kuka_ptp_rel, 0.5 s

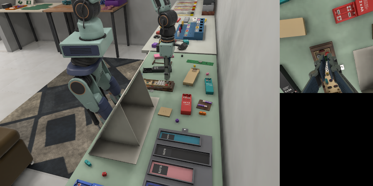R joints 10 37 -11 117 15 27 -22, 440 -142 82, 1 0 -100, -17 -99 0, 8. Torso joints 417. Base. Camera 430 -1047 588, -13 82 -56, 99 11 -6

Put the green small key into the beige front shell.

PTP_REL {A1 2.73, A2 -3.61, A3 2.74, A4 13.12, A5 1.23, A6 -9.89, A7 -2.94}
GRIP(5.4)
